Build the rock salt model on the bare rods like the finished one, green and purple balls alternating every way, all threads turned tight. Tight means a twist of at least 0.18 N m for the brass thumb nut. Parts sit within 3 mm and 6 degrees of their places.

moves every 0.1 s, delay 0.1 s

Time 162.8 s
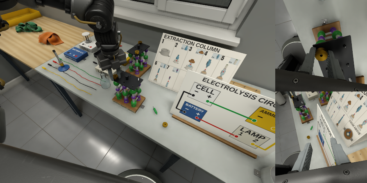C551 R599559304444564552568500573041e659542214 L474605357500600499595500531025e423510333 E513550

L500499503501558500500
L500499503501558500500e499501500
L501499503501558500500
L501499503501558499500
L501499503500557499500e499501501
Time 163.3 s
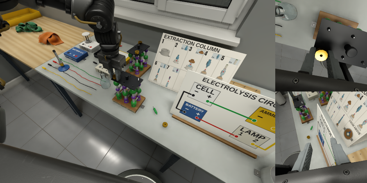C551 R599559304444564552568500573041e659542214 L474605357499600500577500436025e423509333 E513550

L502499502500558499500
L502499502500557499500
L502499502500558499500e499501500
L502499502500557499500
L502499501500558499500
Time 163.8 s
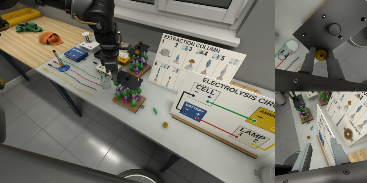C551 R599559304444564552568500573041e659542214 L474605358500600500488500401025e423510333 E513550

L502499501500558499500e499502501
L502499501500558500500
L502499501500546500500
L502499500500524500500
hold
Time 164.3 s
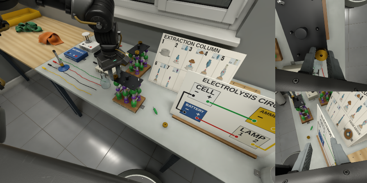C551 R599559304444564552568500573041e659542214 L474606358500600500415500448025e423509333 E513550

hold
hold
L501499500500500500510
L501499500500500500508
hold
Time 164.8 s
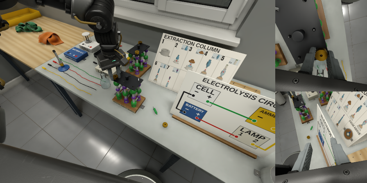C551 R599559304444564552568500573041e659542214 L474605358500600500413500451035e423509333 E513550

hold
L500500500500487500500
L500500500500466500500
L500500500500450500500
L500500500500444500500
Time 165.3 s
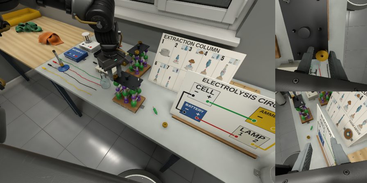C551 R599559304444564552568500573041e659542214 L474605358500600500432500427033e423510333 E513550

L499500500500443500500
L500500500500442500500
L500500500500443500500e497506502
L500500500501442500500
L500500500501442500500
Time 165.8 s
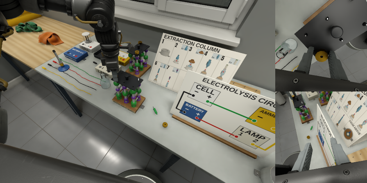C551 R599559304444564552568500573041e659542214 L474605358500600500534500406033e421515335 E513550

L499500499500442500500
L499500500500443500500e500499500
L500500500500442500500e502495498
L501500500500442500500
L500500499500442500500e500501500
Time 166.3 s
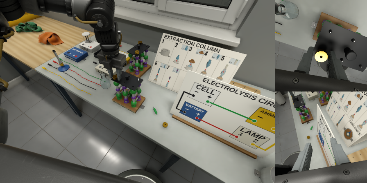C551 R599559304444564552568500573041e659542214 L474605358500600500595500469033e420516335 E513550

L499500500500442500500e501497499
L499500500500442500500
L500500500500442500500e500502501
L500500500500442500500e502497499
L500499500500443500500
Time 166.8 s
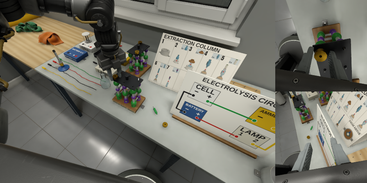C551 R599559304444564552568500573041e659542214 L474605358500600500577500564033e420517336 E513550

L500499499500443500500
L500500500500442500500e500502501
L500500501500442500500e503495499
L500500500500443500500
L500500499500443500500e499503501
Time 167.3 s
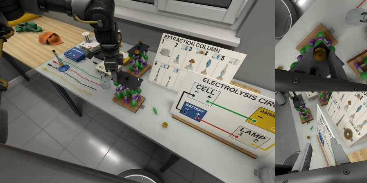C551 R599559304444564552568500573041e659542214 L474605358500600500477500597033e420516335 E513550

L500501499500442500500e501498499
L500500500500442500500
L500499500500455500500
L500500500500476500500
hold
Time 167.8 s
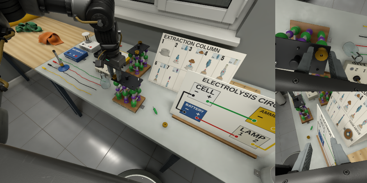C551 R599559304444564552568500573041e659542214 L474605358500600500414500551033e420517336 E513550

L500500500500499500500
L500500500500500500467
hold
hold
hold
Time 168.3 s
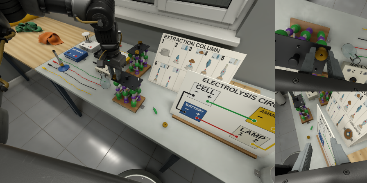C551 R599559304444564552568500573041e659542214 L474605358500600500413500550025e420517336 E513550

hold
hold
L500500500500512500500e501495498
L500500500500533500500
L500500500500550500500
L499500500500556500500e503491497
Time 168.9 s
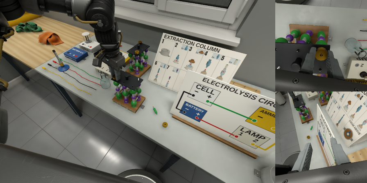C551 R599559304444564552568500573041e659542214 L474605358500600500432500573024e420516335 E513550

L499500500500558500500
L499500500500558500500
L499500501500557500500e504491496
L499500501500557500500
L499499502500558500500
